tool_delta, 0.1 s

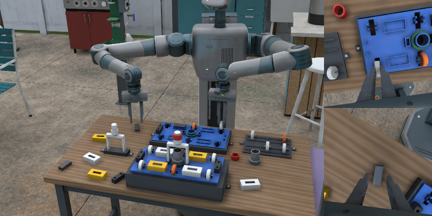R -168 941 1807, 0 100 0, 100 0 9, 44. L 264 903 1697, 0 100 0, -96 0 29, 13. Base. Camera 994, -2 44 90, 100 4 0

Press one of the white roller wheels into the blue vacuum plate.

R500501500 L501499500500500500487 B500500500
